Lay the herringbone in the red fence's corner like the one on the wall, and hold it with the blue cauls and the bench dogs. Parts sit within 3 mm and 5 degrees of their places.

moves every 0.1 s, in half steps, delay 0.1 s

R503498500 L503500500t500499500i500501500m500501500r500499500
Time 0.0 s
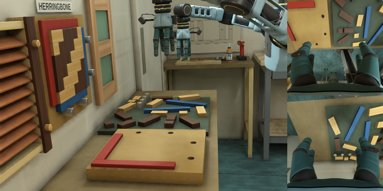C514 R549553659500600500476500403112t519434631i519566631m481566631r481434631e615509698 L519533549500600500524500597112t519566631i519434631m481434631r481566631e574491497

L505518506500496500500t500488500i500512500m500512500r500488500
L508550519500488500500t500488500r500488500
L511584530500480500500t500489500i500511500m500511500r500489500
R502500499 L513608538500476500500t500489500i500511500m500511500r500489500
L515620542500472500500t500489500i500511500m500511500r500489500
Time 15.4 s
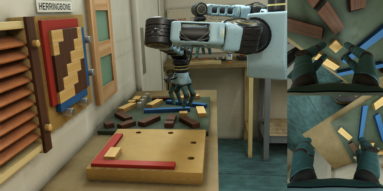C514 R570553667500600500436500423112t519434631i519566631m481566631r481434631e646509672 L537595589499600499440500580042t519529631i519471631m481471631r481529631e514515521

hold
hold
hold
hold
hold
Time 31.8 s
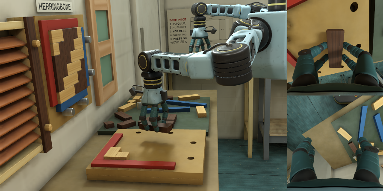C514 R570553666500600500436500423112t519434631i519566631m481566631r481434631e646509672 L505591509500600501548499588031t518524631i519477631m481477631r481524631e558534452

L478500367497462500500e554512487
L482500379497466500500
L487500398498472501500
L492500432498482501500
hold
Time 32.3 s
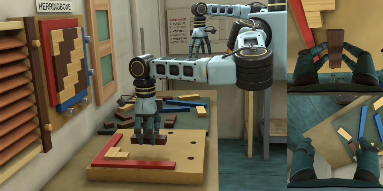C514 R570553666500600500436500423112t519434631i519566631m481566631r481434631e646509672 L500592482500600501525499597031t518524631i519477631m481477631r481524631e569537449

L501498489497496500500
hold
L503498500
L503498500498500501500
hold
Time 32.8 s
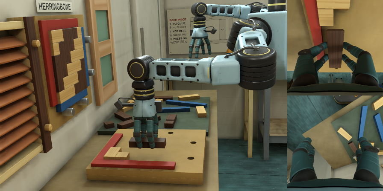C514 R570553666500600500436500423112t519434631i519566631m481566631r481434631e646509672 L499592478500600500520500598031t518524631i519477631m481477631r481524631e570536449

hold
L503522500
L500544500e494506502
L500556500e494508502
L500548500e494506502
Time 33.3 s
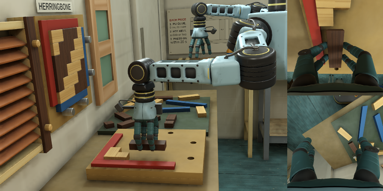C514 R570553666500600500436500423112t519434631i519566631m481566631r481434631e646509672 L499595478500600500520500598031t518524631i519477631m481477631r481524631e570536449

L503530500e498504501
hold
hold
hold
hold
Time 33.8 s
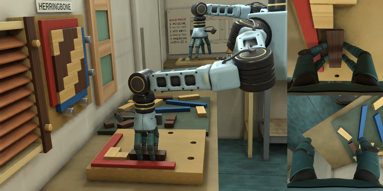C514 R570553666500600500436500423112t519434631i519566631m481566631r481434631e646509672 L499602478500600500520500598031t518524631i519477631m481477631r481524631e570537449

hold
hold
hold
L504498502
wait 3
Lt500494499i500509498m500509498r500491498
Lt500498499i500503499m500503499r500497499
L503498500498500501500t500501500i500499500m500499500r500501500
L503496500496500501500t500503500i500497500m500497500r500503500
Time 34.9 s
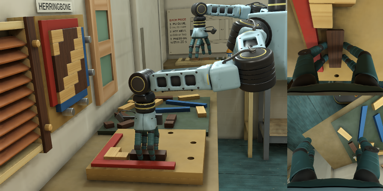C514 R570553666500600500436500423112t519434631i519566631m481566631r481434631e646509672 L499602478500600500520500598032t518524631i519476631m481476631r481524631e570537449

L503492500483500504500t500504500i500496500m500496500r500504500
L501486502469500507500i500497500m500497500r500503500
L503484503458500508500
L501484502456500509500m500498500
L494488489468500508500i500499500e475488504
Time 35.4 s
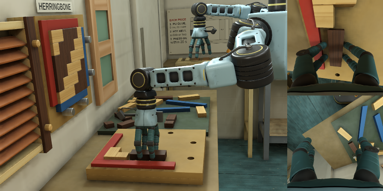C514 R570553666500600500436500423112t519434631i519566631m481566631r481434631e646509672 L499600478497599485520515597040t518528631i519472631m481472631r481528631e567535449

L486492476e485498504
L484496467e494500502
L489498468e498500501
L495500478500500500500e504502499
hold
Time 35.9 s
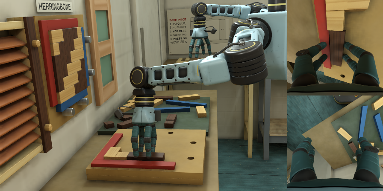C514 R570553666500600500436500423112t519434631i519566631m481566631r481434631e646509672 L496599473494596472519529594041t518529631i519471631m481471631r481529631e564533450

hold
hold
hold
L503498503t500502500i500497500m500498500r500501500
L504492512r500502500
L504472527500498500500t500502501i500498500
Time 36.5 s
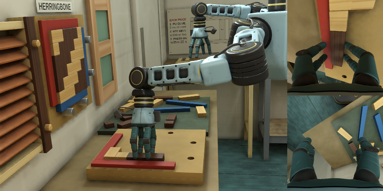C514 R570553666500600500436500423112t519434631i519566631m481566631r481434631e646509672 L496599472494596472519529594043t518530631i519471631m481471631r481530631e565534450

L505452545501494502500r500501500
L507456576505482503500
L509474603509472505500e450502517
L508492622512464506500t500499499
L506500629513462507500
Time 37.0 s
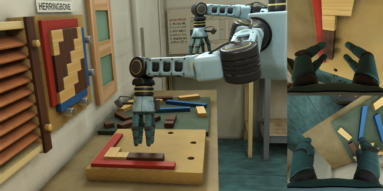C514 R570553666500600500436500423112t519434631i519566631m481566631r481434631e646509672 L497592484495596473511527596047t518532632i519469631m481469631r481531631e560533451

L507502630513460507500
L510502631513460507500
L510502631515460506500
L510502631514460504500
L510504631515460503500
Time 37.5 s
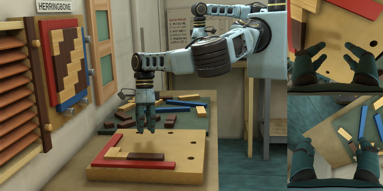C514 R570553666500600500436500423112t519434631i519566631m481566631r481434631e646509672 L498593512496598480482519597046t518531631i519469631m481469631r481531631e543529459

L510504631515458503500
L510504631515458503500
L508502632515458503500e433464589
L508504632514460502500e436466600
L507502630514460502500e445468601
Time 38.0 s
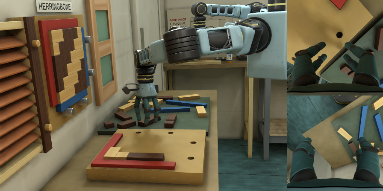C514 R570553666500600500436500423112t519434631i519566631m481566631r481434631e646509672 L499594540498599489453509588046t518531631i519469631m481469631r481531631e526522476

L509504629513460500500
L509502626513460500500
L507504615513464500500
L506502597511470501500
L506502562507480499500
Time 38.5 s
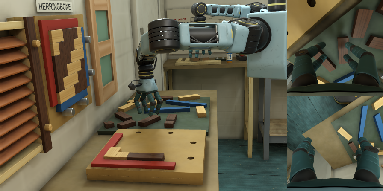C514 R570553666500600500436500423112t519434631i519566631m481566631r481434631e646509672 L500594567500600496430503571046t518531631i519469631m481469631r481531631e517517497

hold
hold
L500498500
hold
hold
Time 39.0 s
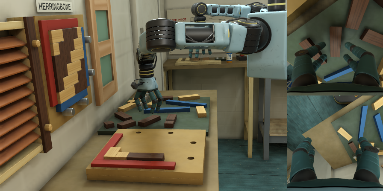C514 R570553666500600500436500423112t519434631i519566631m481566631r481434631e646509672 L501595575500600499424501565046t518531631i519469631m481469631r481531631e515517503

L502526499503500500500
L500552497504500502500
L500566497
L500560497
L502538499
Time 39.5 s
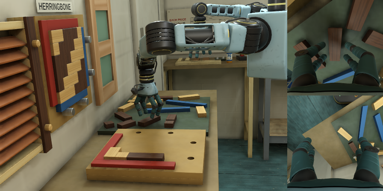C514 R570553666500600500436500423112t519434631i519566631m481566631r481434631e646509672 L501602575500600501424500565046t518531631i519469631m481469631r481531631e515519504

hold
hold
hold
Lt500496500i500505500m500505500r500495500
hold
Lt500496500i500505500m500505500r500495500
